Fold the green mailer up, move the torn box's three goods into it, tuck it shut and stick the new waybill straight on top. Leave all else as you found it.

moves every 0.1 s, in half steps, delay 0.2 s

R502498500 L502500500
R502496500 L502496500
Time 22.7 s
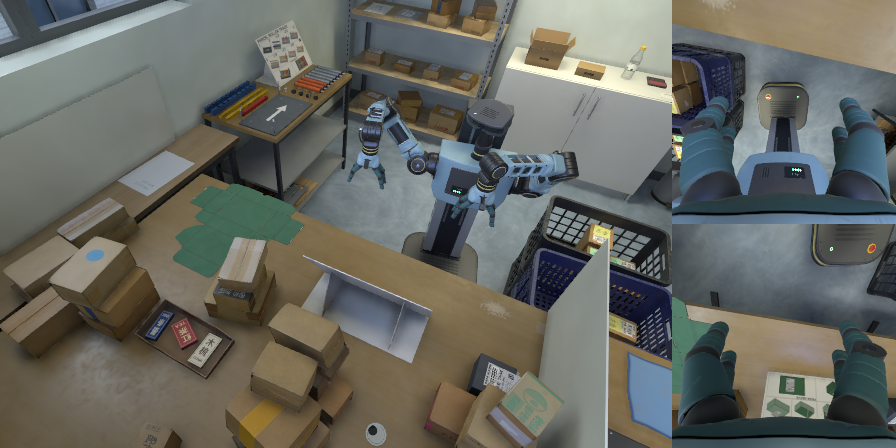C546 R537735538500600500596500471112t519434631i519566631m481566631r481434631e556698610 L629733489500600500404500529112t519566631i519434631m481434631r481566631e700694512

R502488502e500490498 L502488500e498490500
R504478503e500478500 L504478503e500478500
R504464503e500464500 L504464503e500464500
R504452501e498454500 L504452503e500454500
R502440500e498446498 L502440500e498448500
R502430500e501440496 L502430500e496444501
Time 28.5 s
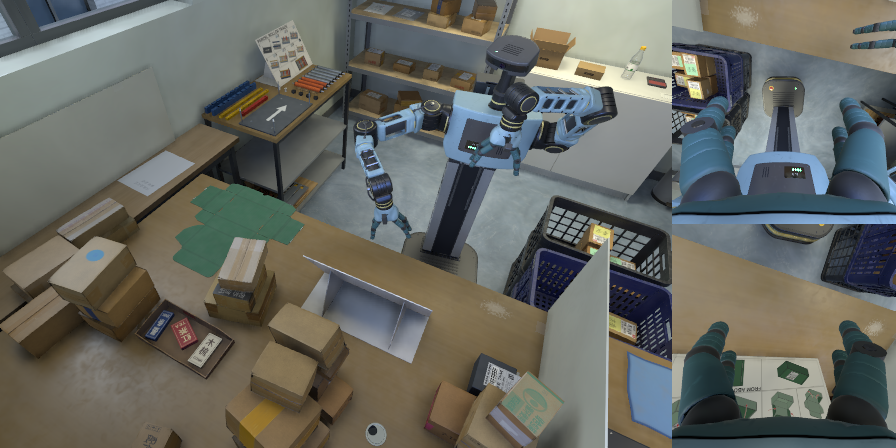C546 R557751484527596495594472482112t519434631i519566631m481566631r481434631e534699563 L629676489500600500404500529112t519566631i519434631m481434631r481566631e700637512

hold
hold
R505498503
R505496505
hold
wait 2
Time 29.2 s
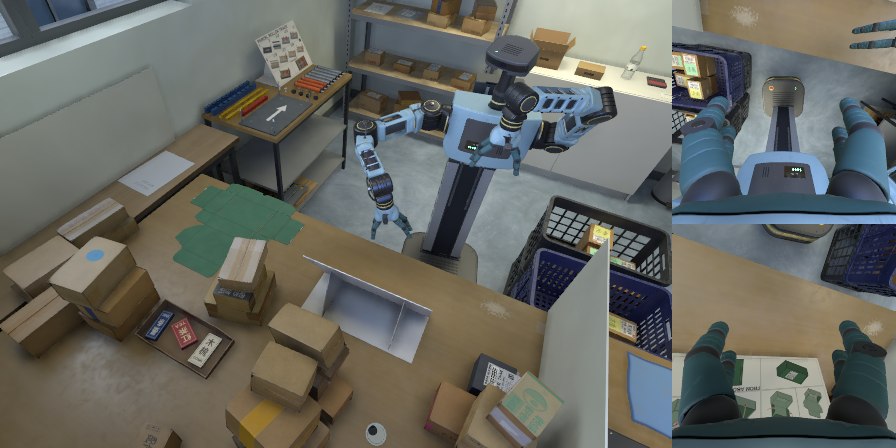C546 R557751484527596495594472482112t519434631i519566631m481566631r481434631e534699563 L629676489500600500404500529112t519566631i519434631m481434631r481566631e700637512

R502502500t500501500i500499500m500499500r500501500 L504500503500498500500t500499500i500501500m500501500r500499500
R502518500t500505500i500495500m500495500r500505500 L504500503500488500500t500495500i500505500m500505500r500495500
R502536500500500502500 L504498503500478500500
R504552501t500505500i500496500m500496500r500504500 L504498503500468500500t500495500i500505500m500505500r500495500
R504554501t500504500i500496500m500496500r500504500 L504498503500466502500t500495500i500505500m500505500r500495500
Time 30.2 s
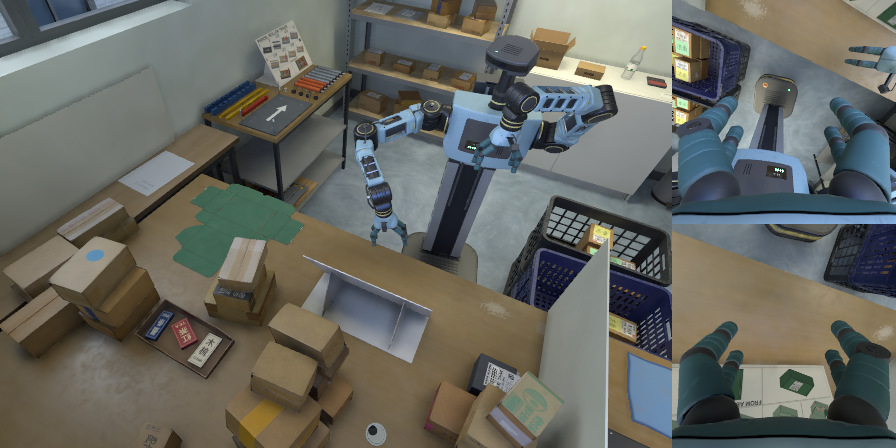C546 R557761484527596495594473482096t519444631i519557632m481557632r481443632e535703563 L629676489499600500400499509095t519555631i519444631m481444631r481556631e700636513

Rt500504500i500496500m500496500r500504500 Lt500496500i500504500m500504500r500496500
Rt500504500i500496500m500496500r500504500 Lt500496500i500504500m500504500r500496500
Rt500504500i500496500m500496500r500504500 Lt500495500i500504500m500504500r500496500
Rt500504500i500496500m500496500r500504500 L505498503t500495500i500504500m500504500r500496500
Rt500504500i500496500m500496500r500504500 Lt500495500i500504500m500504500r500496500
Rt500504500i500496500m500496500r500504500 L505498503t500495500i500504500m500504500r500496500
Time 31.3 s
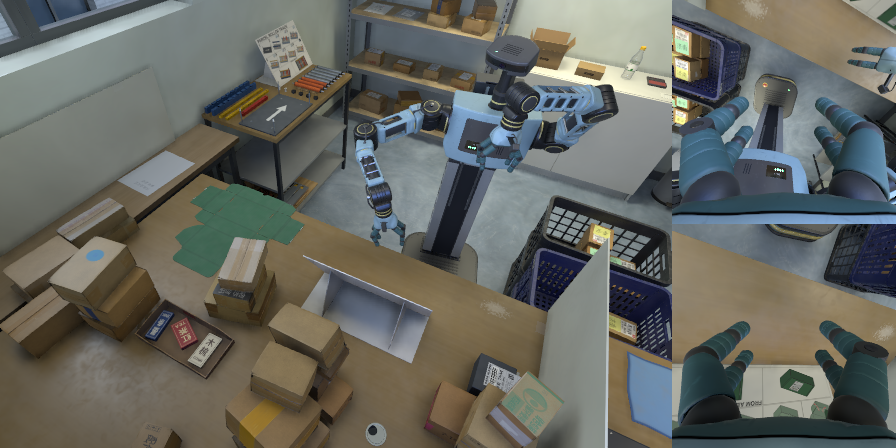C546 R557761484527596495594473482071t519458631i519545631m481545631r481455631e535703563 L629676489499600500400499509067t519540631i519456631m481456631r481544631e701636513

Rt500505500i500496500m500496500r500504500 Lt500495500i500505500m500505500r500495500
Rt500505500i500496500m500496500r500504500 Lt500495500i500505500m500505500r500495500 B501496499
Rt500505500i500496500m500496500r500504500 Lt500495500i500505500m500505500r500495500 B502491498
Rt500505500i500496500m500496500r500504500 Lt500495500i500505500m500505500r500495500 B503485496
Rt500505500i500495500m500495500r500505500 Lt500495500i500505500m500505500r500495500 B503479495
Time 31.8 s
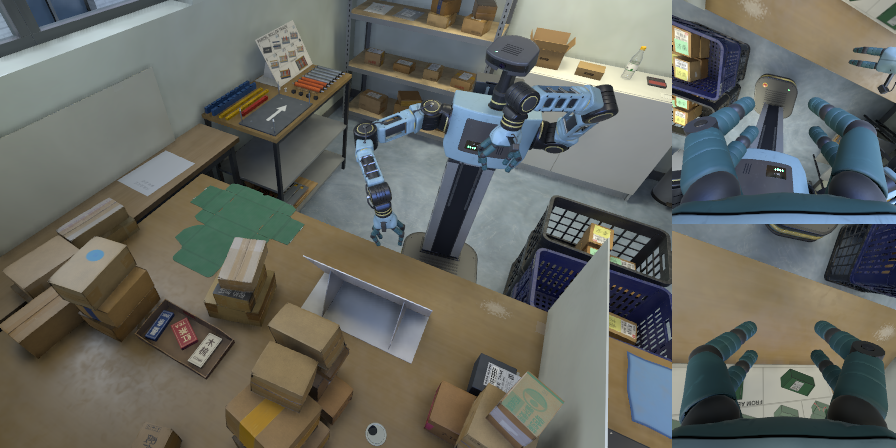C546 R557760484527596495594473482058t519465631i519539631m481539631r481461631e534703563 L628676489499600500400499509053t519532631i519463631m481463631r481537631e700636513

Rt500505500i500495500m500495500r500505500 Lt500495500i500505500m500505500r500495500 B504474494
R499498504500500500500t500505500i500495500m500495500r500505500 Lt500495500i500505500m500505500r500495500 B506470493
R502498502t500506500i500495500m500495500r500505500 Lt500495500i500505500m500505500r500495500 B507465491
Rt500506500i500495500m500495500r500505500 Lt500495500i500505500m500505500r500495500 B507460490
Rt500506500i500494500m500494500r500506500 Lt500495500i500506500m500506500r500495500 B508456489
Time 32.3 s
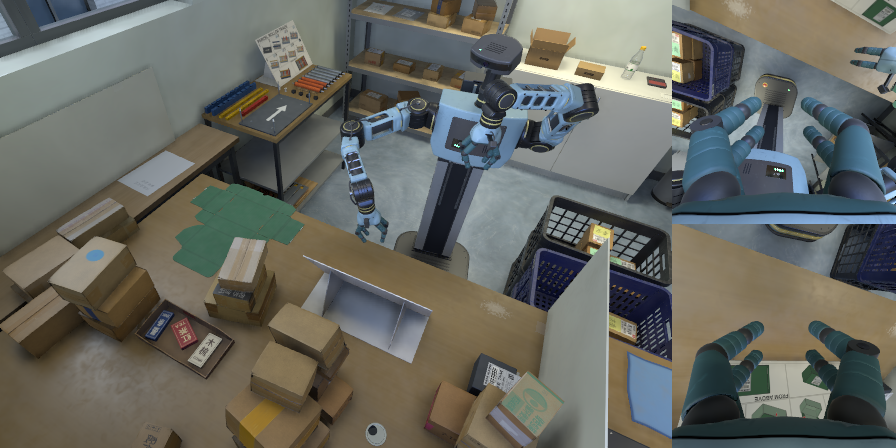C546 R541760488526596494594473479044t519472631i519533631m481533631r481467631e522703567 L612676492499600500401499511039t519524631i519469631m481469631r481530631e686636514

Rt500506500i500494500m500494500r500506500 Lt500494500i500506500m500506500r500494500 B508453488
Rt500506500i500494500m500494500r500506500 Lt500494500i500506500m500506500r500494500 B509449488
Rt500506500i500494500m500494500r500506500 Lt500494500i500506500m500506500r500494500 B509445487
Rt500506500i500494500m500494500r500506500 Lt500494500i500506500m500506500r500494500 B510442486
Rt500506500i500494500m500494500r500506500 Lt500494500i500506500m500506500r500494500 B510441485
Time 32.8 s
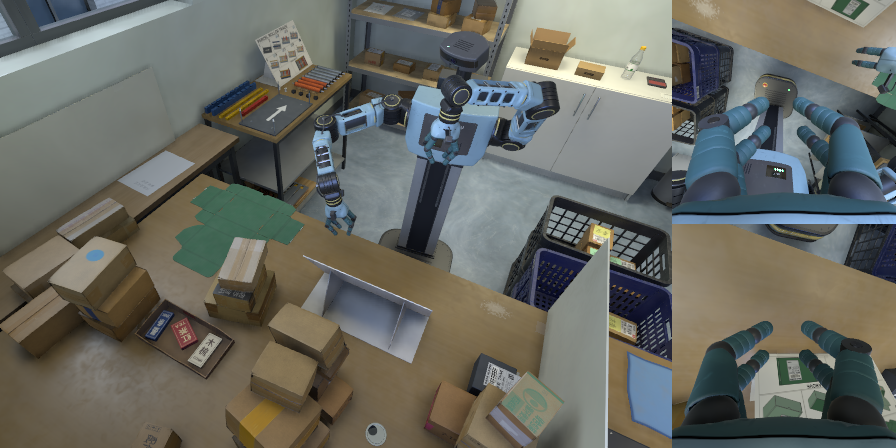C546 R511760497526596493593473475027t519482631i519525632m481525632r481475632e496703576 L582676497499600500401499516022t519516631i519477631m481477631r481523631e659636516

Rt500506500i500494500m500494500r500506500 Lt500494500i500506500m500506500r500494500 B511439485
Rt500506500i500494500m500494500r500506500 Lt500494500i500506500m500506500r500494500 B511437485
Rt500506500i500494500m500494500r500506500 Lt500495500i500506500m500506500r500494500 B512435484
Rt500506500i500494500m500494500r500506500 Li500506500m500506500r500494500 B511435484
Ri500494500m500494500r500506500 Li500506500m500506500r500494500 B511435484
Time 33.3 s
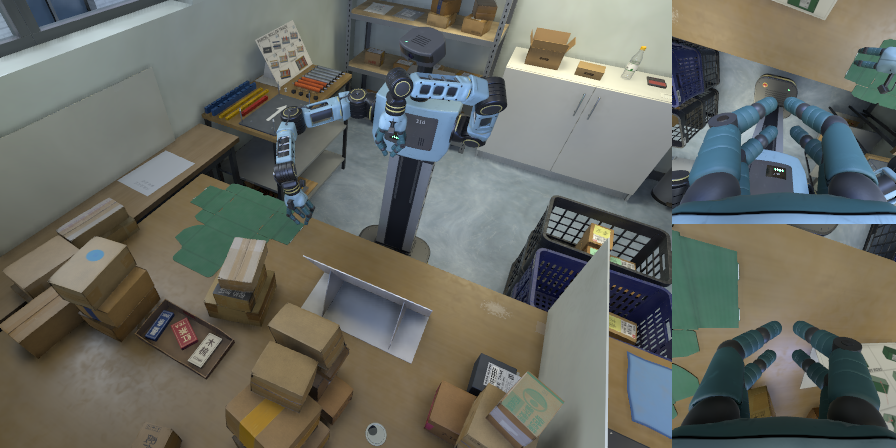C546 R472761510526596492591473470009t519491631i519516632m481516632r481484632e463703590 L543676507499600500402499521004t519507631i519486631m481486631r481514631e621636521

Ri500494500m500494500r500506500 Li500506500m500506500r500494500 B511435484
Ri500494500m500494500r500506500 Li500506500m500506500r500494500 B512436484
Ri500494499m500494499r500506499 Lt500496498i500506497m500505498r500495498 B511437485
Rt500503498i500494497m500495498r500505498 Lt500496498i500505497 B511438485
B510441486
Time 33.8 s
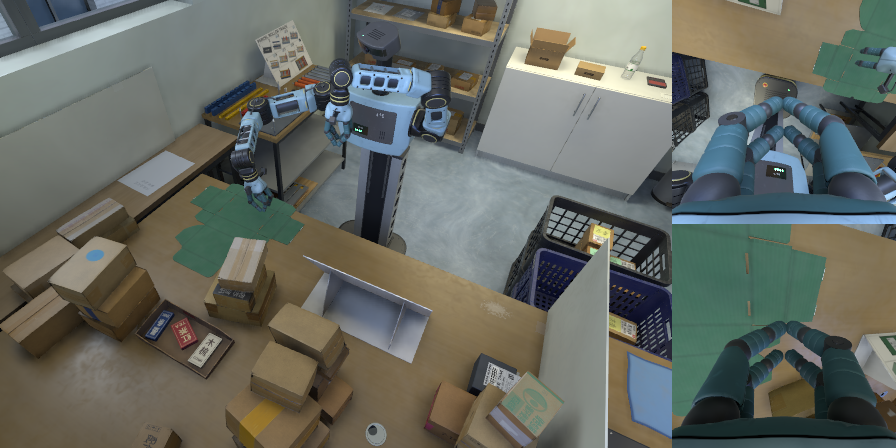C546 R431761527525596490589473465000t519495632i519509632m481508632r481492632e427703607 L502676519499600500404499527000t519505632i519492632m481493632r481507632e582636528

Ri500495497m500496498r500504498 Lt500496498i500506497m500505497r500495497 B510444486
Ri500494498m500496498r500504498 Lm500505498r500495498 B509446487
Rt500504499i500494498 L508498500500500500500 B509449488
Lt500497499 B508453489
Rm500496498r500504498 B508457489
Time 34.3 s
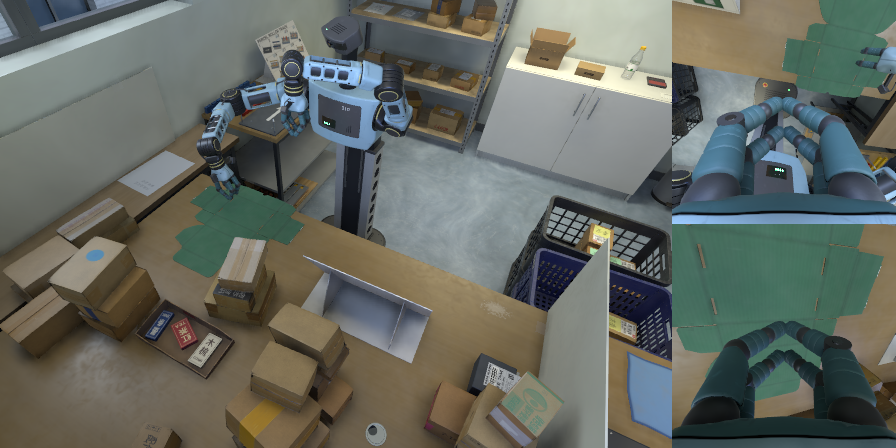C546 R397761543525596489587473460000t519496631i519508631m481506631r481494631e397703624 L468676532499600500405499532000t519504631i519492631m481494631r481506631e546636537

Rt500503498 L506500501i500505498m500504498r500496498 B507462490
Ri500495497 Lt500497498 B506466492
Rt500502498 B505471493
B505476494
Ri500495498 Lt500498499 B504481495
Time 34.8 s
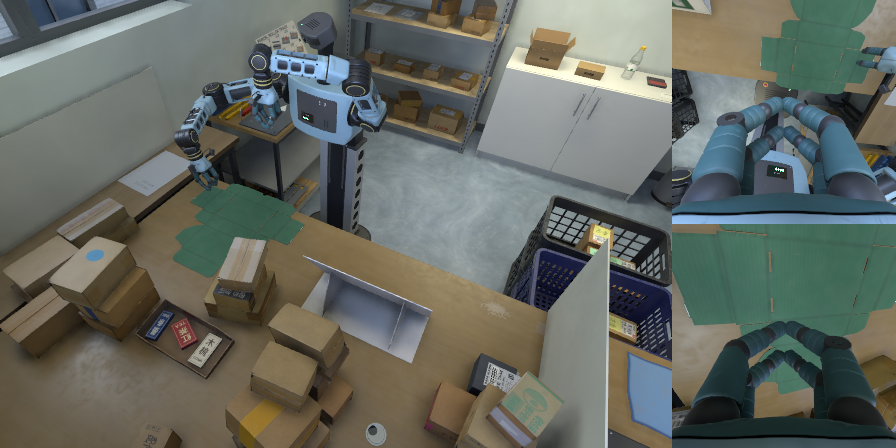C546 R374761556524596488586473457000t519496631i519508631m481506631r481494631e375703637 L444676542500600500407500536000t519505631i519492631m481494631r481506631e522636544

B502486497
B501492498
Ri500496498
Li500504498
Rt500502499
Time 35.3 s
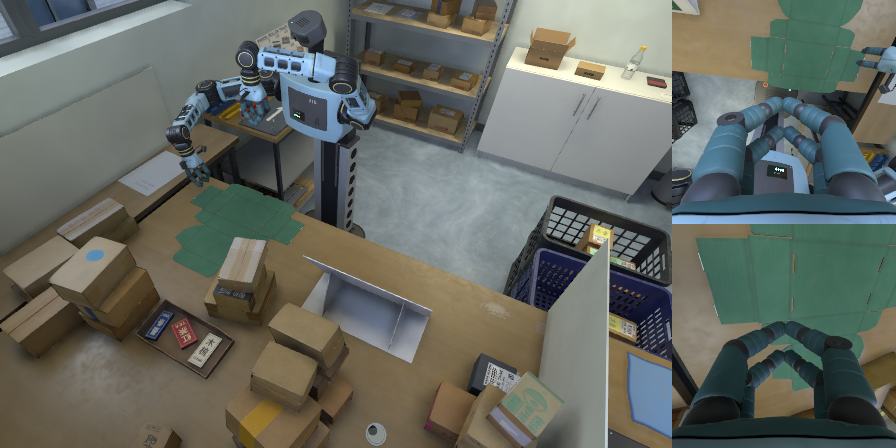C546 R365761561524596487585473455000t519495630i519508631m481506631r481494631e367703643 L435676546500600500407500537000t519505631i519492631m481494631r481506631e512636548

Rm500497498r500503498
hold
hold
Lt500498499r500497498
Lm500503498
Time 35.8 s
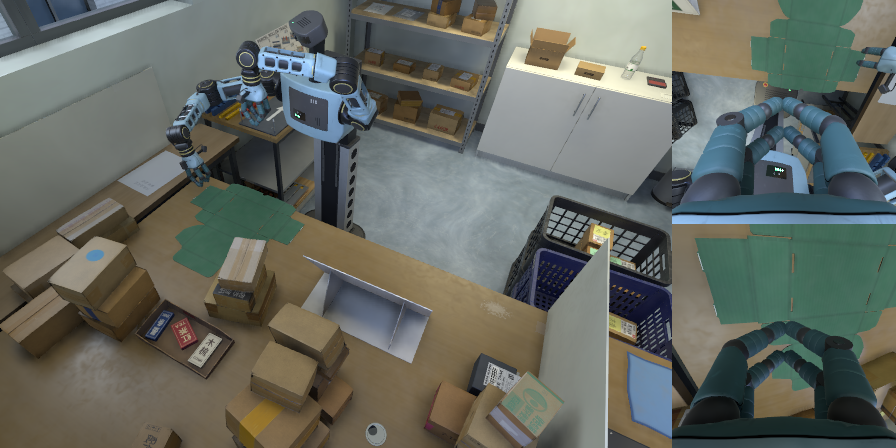C546 R366761561524596487585473455000t519495630i519508630m481507630r481493630e367703643 L436676546500600500407500537000t519505631i519492631m481494631r481506631e511636548

hold
hold
hold
hold
L502502502502498502500t500498499
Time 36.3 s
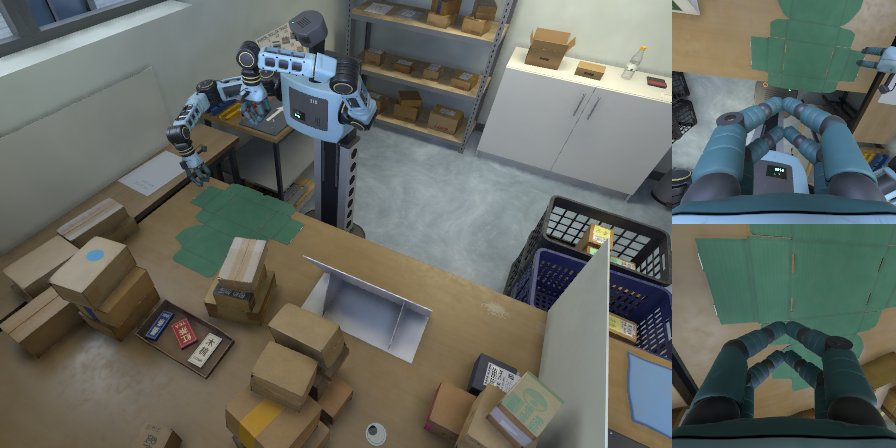C546 R366761561524596487585473455000t519495630i519508630m481507630r481493630e367703643 L436676545500600500407500537000t519505631i519492631m481493630r481507630e511636548

L494510509509494506500
L482522517518488512500
L470532527529482518500
L457540538540472523500e502520470
Ri500497499 L447544548554460527500e506526462
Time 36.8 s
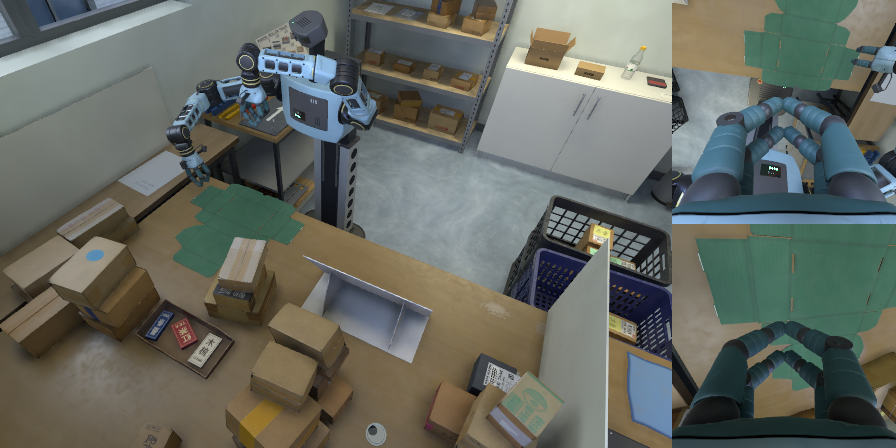C546 R366761561524596487585473455000t519495630i519508630m481507630r481493630e367703643 L434678547496600506406494533000t519505631i519492631m481493630r481507630e511636547

Rt500501499 L437544558568446528500e509532457
L428540563582432527500i500503498e513542448
L422530560596418522500e514550440
L417520548611404515500e519560437
L415512525625390505500
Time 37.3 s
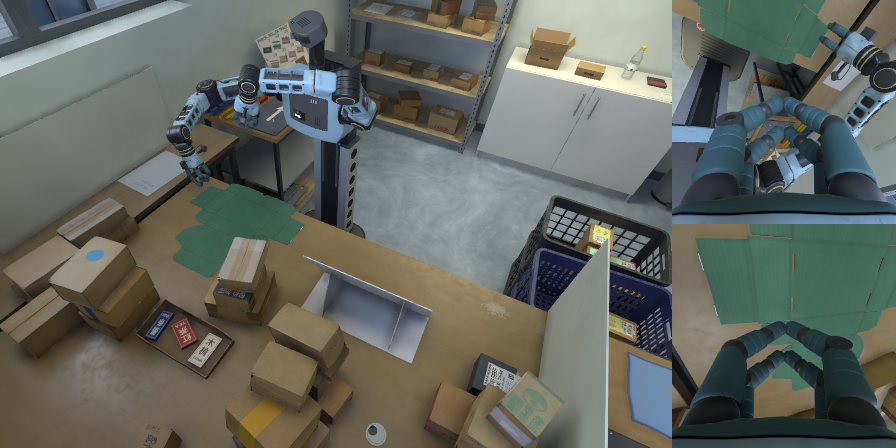C546 R366761561524596487585473455000t519495630i519508631m481507630r481493630e367703643 L421686559472587540404472494000t519505631i519492631m481493630r481507630e513642539

Rt500502499 L419512496638378494500
L427524456649366480500
L444550417658358465500
L467592383665350452500
Ri500496499 L502642360665346440500
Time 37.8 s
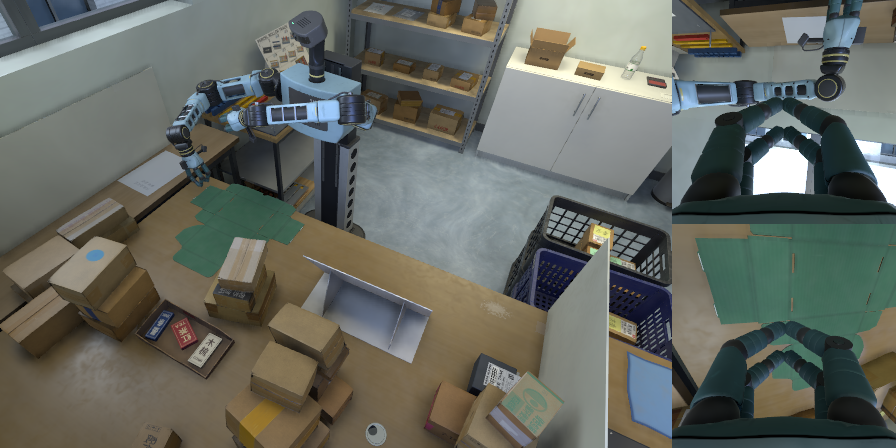C546 R366761561524596487585473455000t519495630i519508631m481507630r481493630e367703643 L403689561429540558444517419000t519505630i519492630m481493630r481507630e517654527

L546694356659342431500
L596734369644342424500
L641754392613350415500e549604471
Ri500497498 L670746419573378403500e543606480
L665706444531428398500e525598489
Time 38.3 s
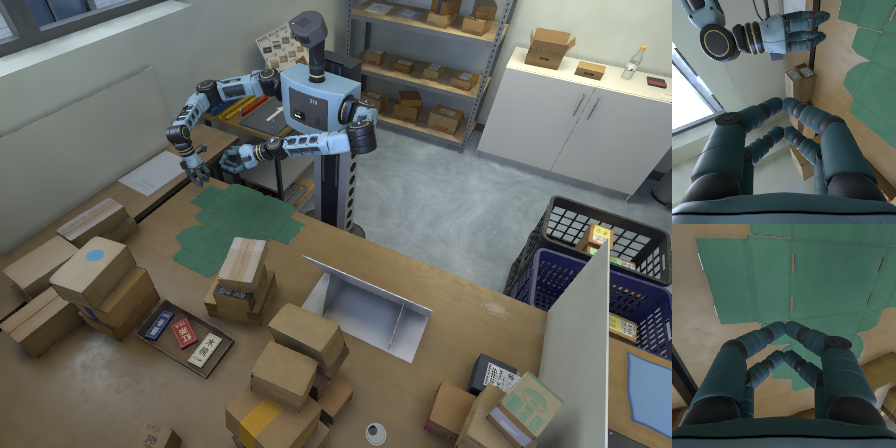C546 R366761561524596487585473455000t519495630i519508631m481507630r481493630e367703643 L406720533409542502541589481000t519505630i519492630m481493630r481507630e527673517

L634648466503484405500e513582495
L594592479492526419500e502568498
L564554487491550437500e496556501
L544532493494560452500e493550503
L533522497497564463500e495544503
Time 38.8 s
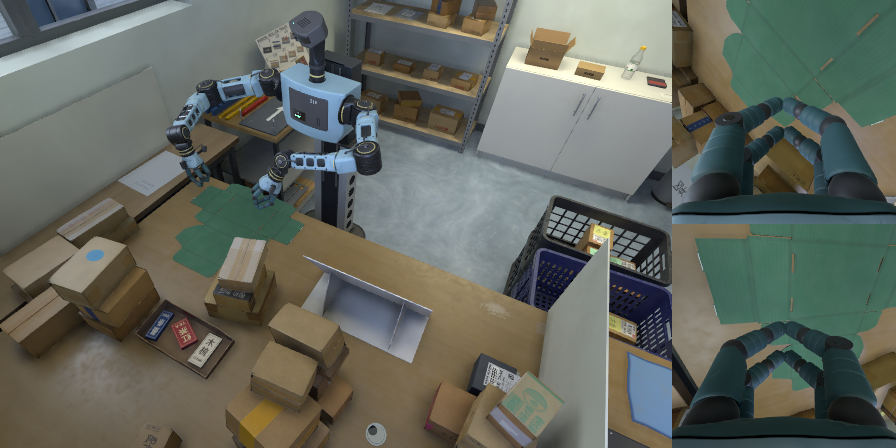C546 R366761561524596487585473455000t519495630i519508630m481507630r481493630e367703643 L433755521452586485586550513000t519505630i519492630m481493630r481507630e533691514

L529516500504562472500e491540504
L526510503506558479500e493536505
L522506504509552486500e499530504
L519504506508546489500e499526504
L517504506507538493500e497520504
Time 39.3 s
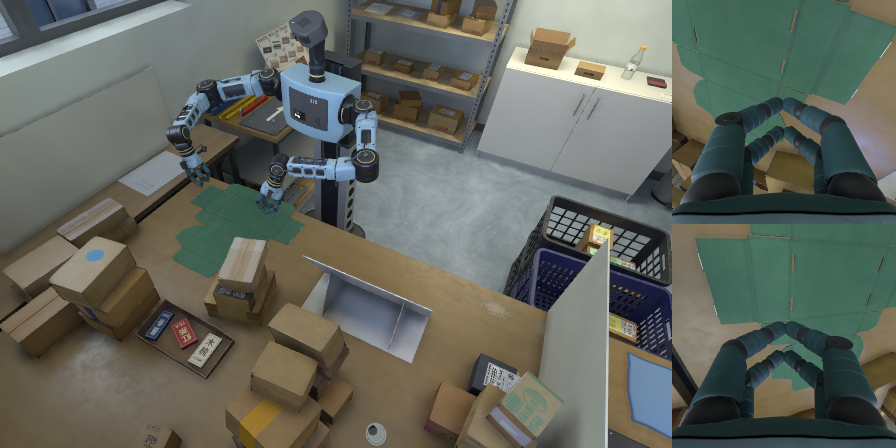C546 R366761561524596487585473455000t519495630i519508630m481507630r481493630e367703643 L439760521470595502592529474000t519505630i519492630m481493630r481507630e532700515

L513502507507530495500e497518504
L509502504505520497500
L505500503
hold
hold
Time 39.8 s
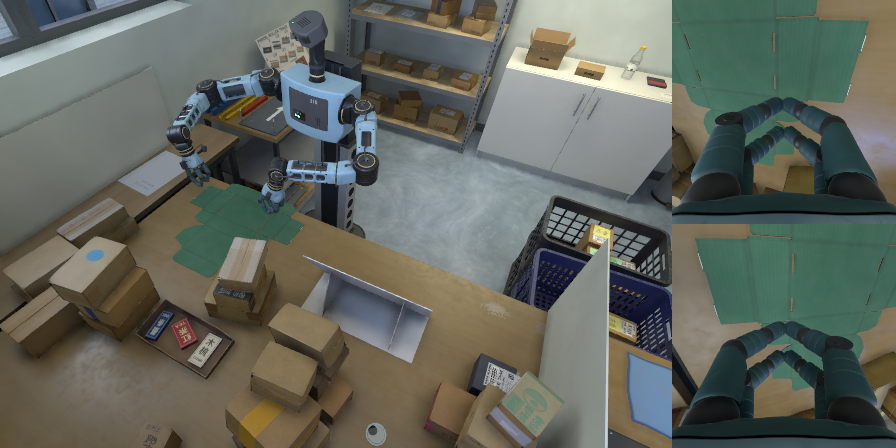C546 R366761561524596487585473455000t519495630i519508630m481507630r481493630e367703643 L442760522476596512585527455000t519505630i519492630m481493630r481507630e532704516

hold
hold
Li500504499
Rm500497499
Rr500503499 L500498502
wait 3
R488530487 L498532481
R472564476 L492564460
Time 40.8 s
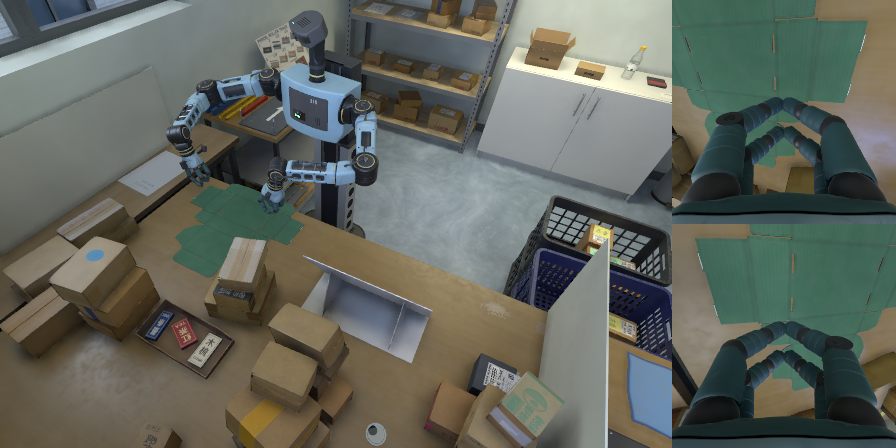C546 R366761561524596487585473455000t519495630i519508630m481507630r481493630e367703643 L442760522476596513585527454000t519505630i519492631m481493630r481507630e532704516

R460590465 L487592442
R457600461 L487602436
R455602460 L487604436500498502500
R459600463500502502500 L488602440
R469588471m500496499r500504499 L491590453
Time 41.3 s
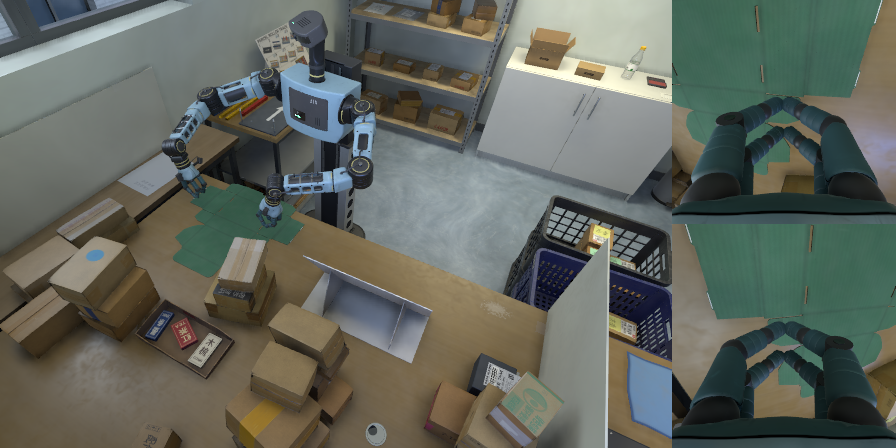C546 R359774555525596488585472455000t519495630i519508630m481507630r481493630e369707635 L439774514476596514585527455000t519505630i519492631m481493630r481507630e528709517

R484574480 L492574470
R496560489 L493560486e471520512
R503550495i500496499 L495548497
R504532499 L498532500
L500516502
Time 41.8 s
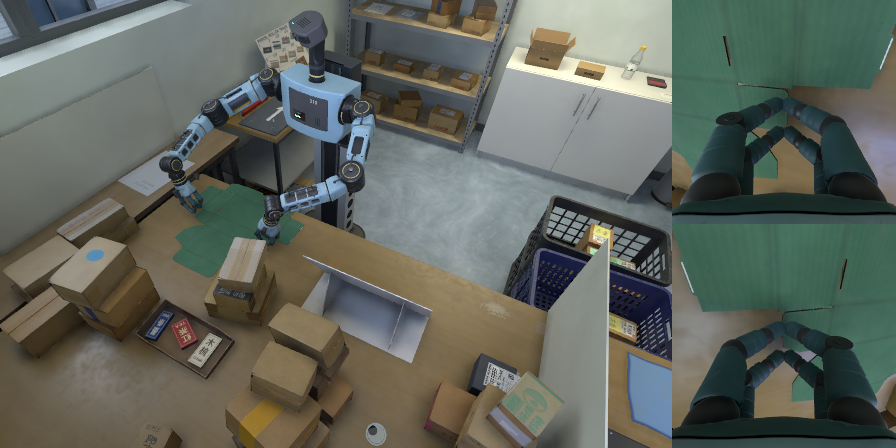C546 R354791550525596488585472455000t519495630i519508630m481507631r481494631e375715622 L437791506476596514585528455000t519505630i519492631m481493630r481507630e522716520

hold
R504504501 Lm500504499
Lt500498499i500505498r500496499
hold
R504502501r500502499 Lt500497499
R508502500m500497499 L495502505m500505498
R513500497t500503499m500497498 L490500508i500506498
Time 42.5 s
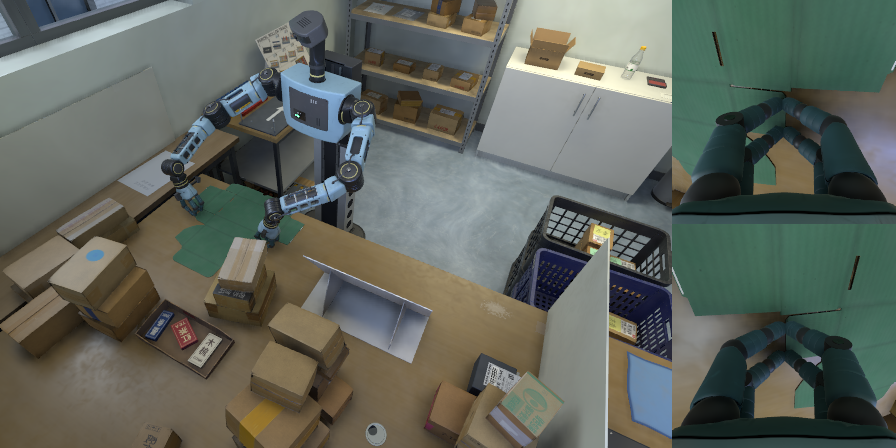C546 R354793550524596487585473455000t519495630i519508631m481507631r481494630e377716620 L437793506475596513585528455000t518505630i519492631m481493631r481506630e520717521

R515500495500500498500m500496498r500503499 L486500509
R517498495 L486500509t500496499
R515496495i500495499 L488496510
R513492495t500507500 L490492508
R511488496t500508499 L493490507t500492498
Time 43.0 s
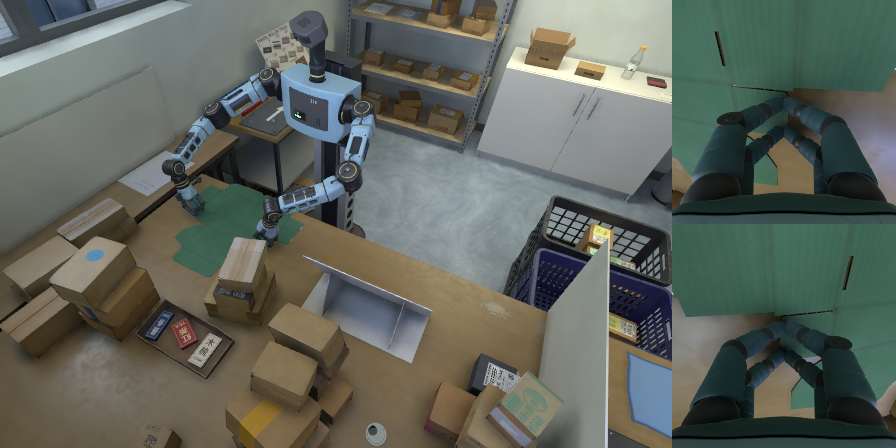C546 R356793549524596487585473455000t519494630i519508630m481507630r481493630e377716621 L435793507476596513585528455000t519506631i519493631m481493631r481506630e519717521

R511484496t500509498r500505498 L493484507
R513478497i500496498 L493478507r500494498
R517472495e493484505 L495470505500502502500
R540468486498506500500 L507466487500506502500
R566466475498512498500i500498499 L519466465502510502500
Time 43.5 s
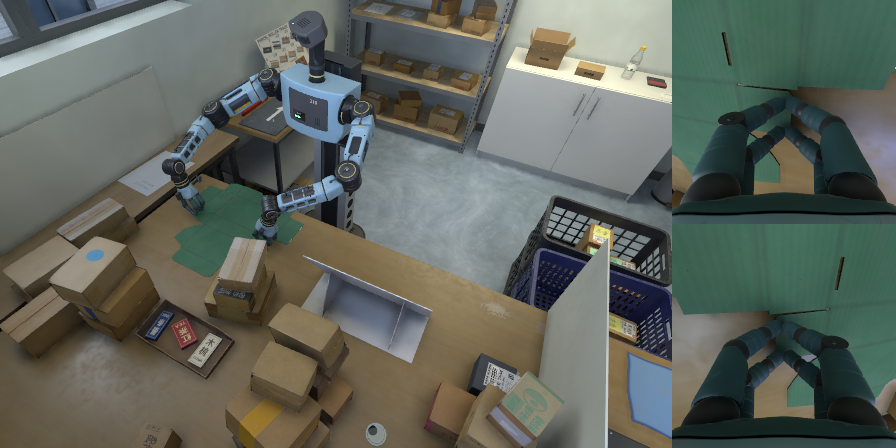C546 R356791549524596488585473455000t519491634i519505630m481506630r481493631e376716622 L434791507476596513585527455000t518508633i519494630m481494630r481508631e518717521

R588466467498516498500 L529468449502514502500
R598466461498516498500 L529468447502516502500
R592462460498512498500 L508462469
R579458461 L482456500
R576462458 L454460525
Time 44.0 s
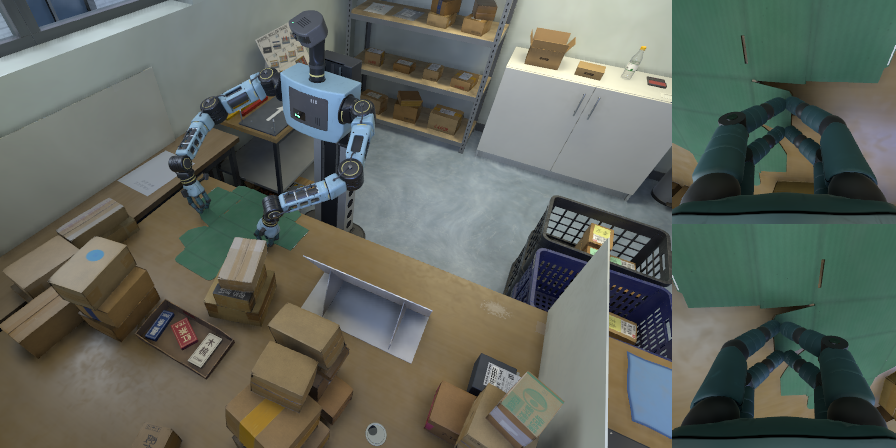C546 R366785545522597486582474449000t519489634i519504630m481506630r481493631e374713624 L439785500477596514582527449000t518508633i519495630m481495630r481508631e520714519

R579472453 L436468542
R586490448t500510496e519500459 L425484548t500493497
R584510448 L422502551t500496498e437500520
R578526451498502498500t500502499 L422522551e433508527
R570540455i500495499 L429540549e432516533
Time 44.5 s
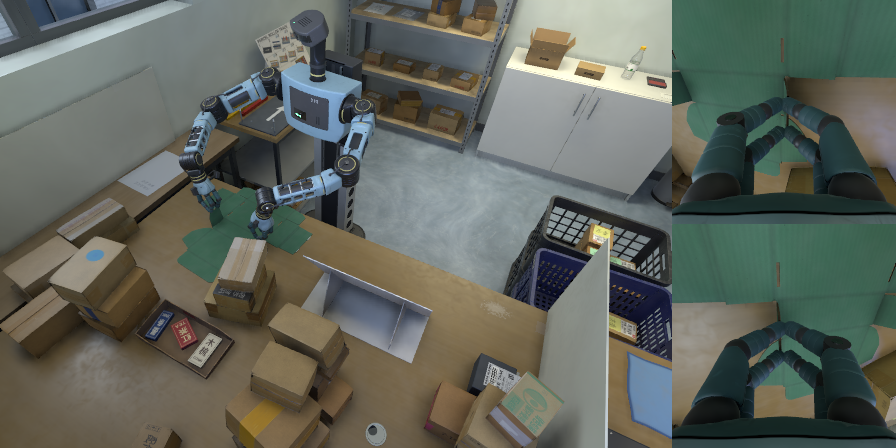C546 R381776536522596486581474447000t518497631i519508631m481506630r481493631e375711619 L432776503477596515580527447000t518503631i519492631m481494630r481507631e515711520

R559552463t500502498i500495498 L441556541e437522538
R549560469t500502498i500496498 L455564532e443524539
R537560479t500502498 L471564521
R525548487 L483550515
R513492497i500496499 L494492509t500497499i500507498
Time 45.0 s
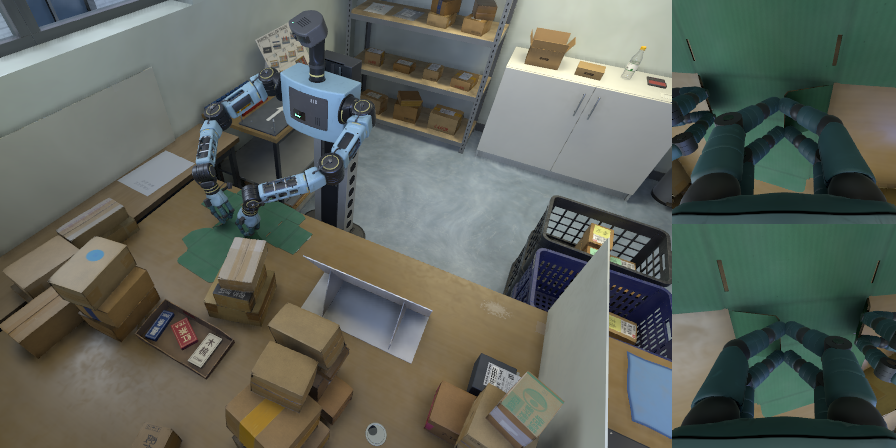C546 R394783528523596485580472447000t518495631i519508630m481506630r481493631e382714611 L418783512477596516580528447000t518502630i519490631m481494630r481507631e501713526

R503438507t500504499 L505438505
R493408525 L526408503
R484412548 L552412505
R476438579t500505498i500496499 L586440508
R468466608 L612466513e621482456
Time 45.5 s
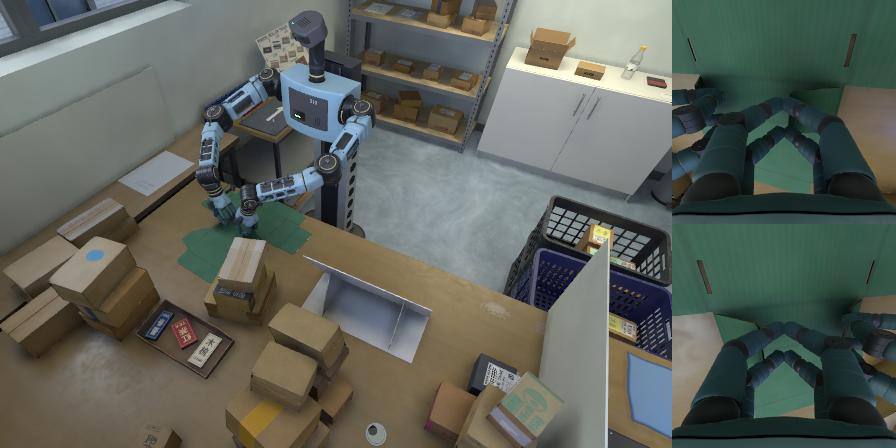C546 R396781527523596485580473447000t518494631i519507630m481506630r481493630e381714611 L416781513477596515580528447000t518505631i519492631m481494630r481507631e502713526

R470490625e447486618 L629490520
R475504634t500504498e457488622 L632504531
R489518634e467488620 L630518545
R503530635e478490616 L625530556
R513540633i500497499 L619540565
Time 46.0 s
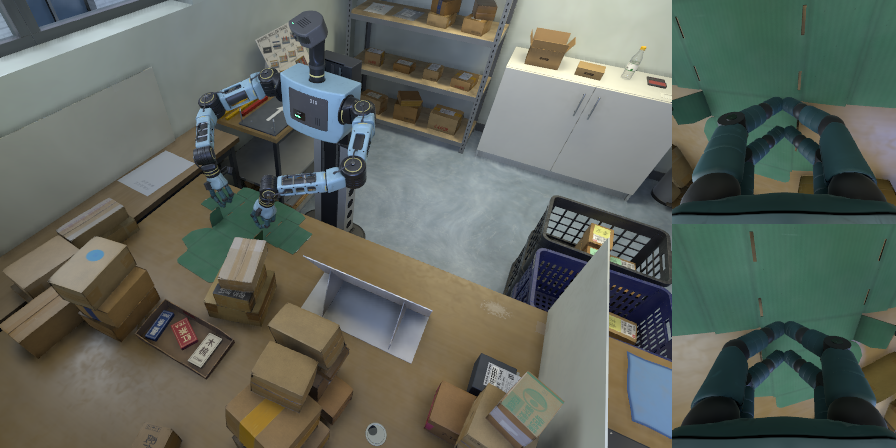C546 R391774546522596484580472447000t518495631i519507630m481506630r481493630e371710631 L436774516476596514580528447000t518505631i519492631m481494630r481507631e525709517

R519544635 L618544571
R523546635 L615546575i500505498
R524546632t500503499 L611548574
R524548613 L595548564t500497499
R520548590 L575548554r500496498
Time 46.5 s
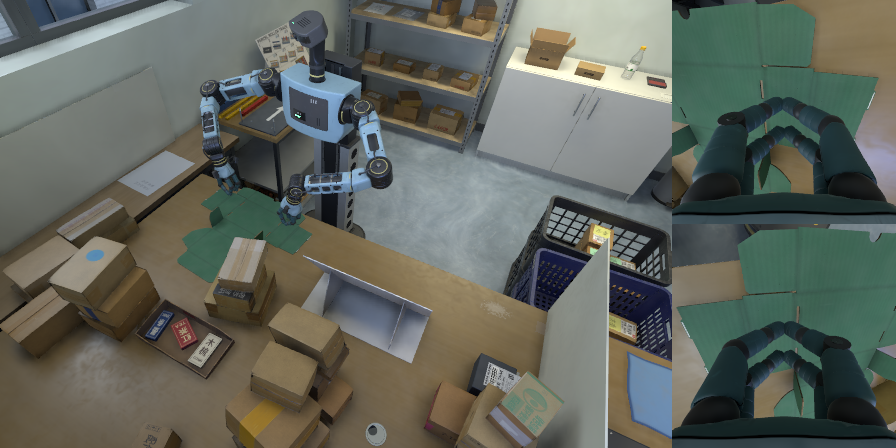C546 R392781573522596484580472447000t518494631i519507630m481506630r481493630e368708654 L460781528476596514580528447000t518505631i519492631m481494630r481507631e548710519

R517550557t500503498r500504499 L546548536m500503499
R511546527 L522548521t500497498
R508534510 L508536510
hold
Ri500498499m500497499
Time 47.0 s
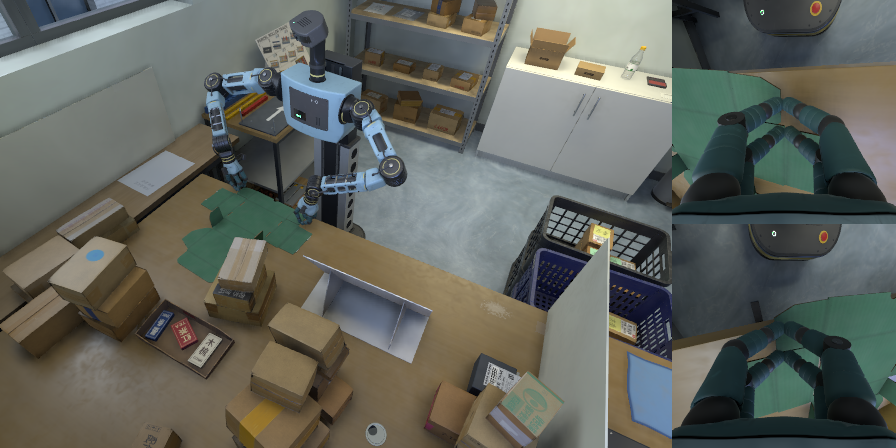C546 R396791589523596484580472447000t518494631i519507630m481506630r481493631e370706666 L474791537477596515580528447000t518505631i519492631m481494630r481507631e558712523

Ri500497499 Li500504497
Rt500503499
Rm500496498 Li500505498m500504498
R502502500i500496498 L500498502
R493482505t500504499 L497478505r500496499
R484464507500498500500 L494460509500498500500t500497499i500506498
R482472509i500495499m500495499 L492468511t500496499m500505498
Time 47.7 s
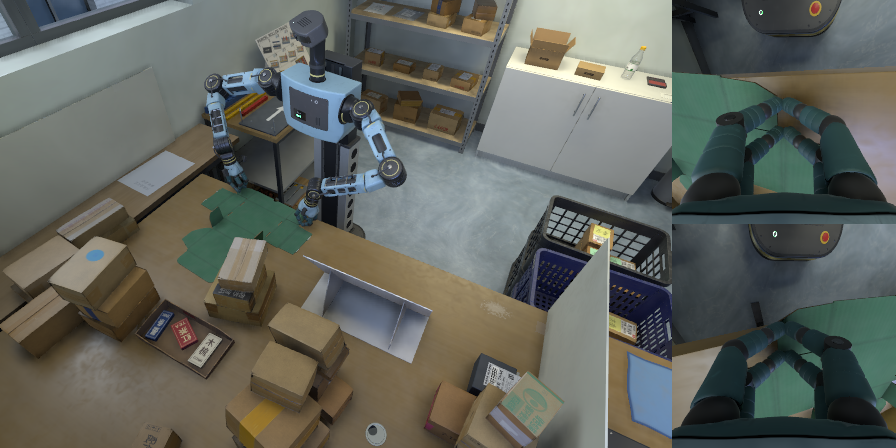C546 R396793589523596485580473447000t518495631i519507630m481507631r481494630e370707665 L474793538477596515580528447000t518505631i519492631m481493631r481506630e558713523

R486494507 L491494513i500506498
R493520503500498500500r500504498 L492520511
R498530498m500496498 L493532507
R500524498 L495526503
R502514500
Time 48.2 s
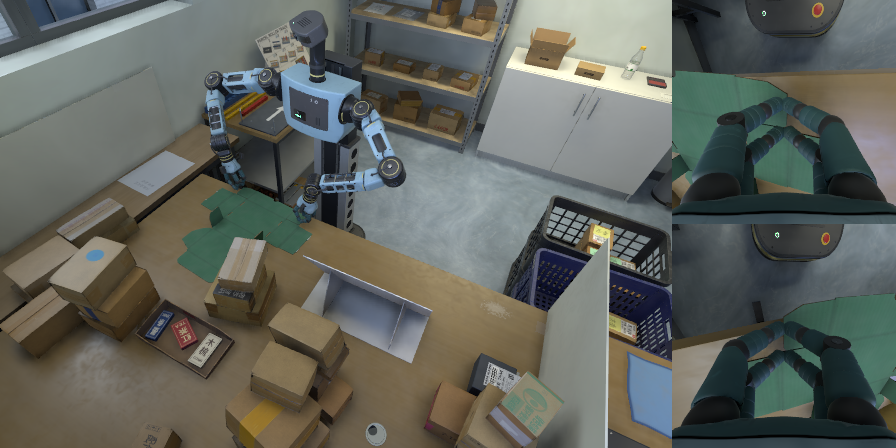C546 R393790590523596485581473448000t518495631i519507631m481506631r481494631e370705667 L472790539477596515581528448000t518504631i519492631m481494630r481506631e557713523

L502504502
Lt500497499
Ri500496498 Lr500496498
Lt500498499i500506498
R502500500t500504498r500503499 Li500505497m500504498
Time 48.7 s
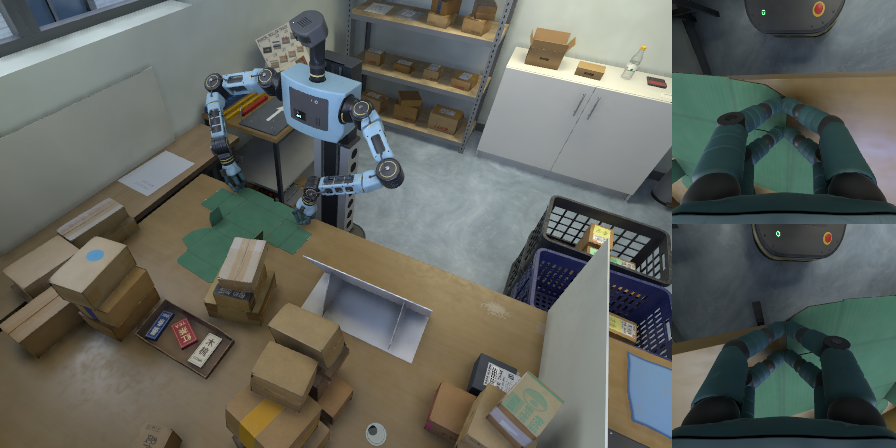C546 R393793590523596485581473448000t518495631i519507631m481507631r481494630e370707666 L472793540477596515581528448000t518504631i519492632m481494631r481506631e556714523

R507500497 L495502505
R509500494t500503498i500497498m500496498 L490502510
R514500493 L485502511i500505498
R512500492 L485502511
R511496494 L488498510i500505498
R511494496t500507498i500497499 L490496508t500494498i500505498
R509490496t500508498i500497499 L490492508502498502500t500493498
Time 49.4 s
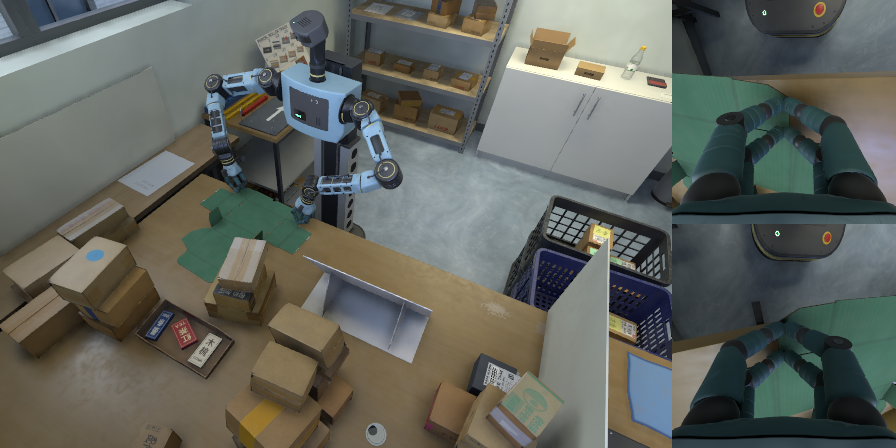C546 R395793589523596485581473448000t518493631i519507630m481506630r481493631e370707665 L470793541477596515581527448000t518506631i519493631m481494630r481507631e554715523

R509484496 L493486507t500492498m500504499
R509478496t500510497i500497499 L492478509i500505499r500494498
R513472495 L492470509t500490497i500504499
R518462491 L487460512e491486492
R525452487 L478452516e486484489
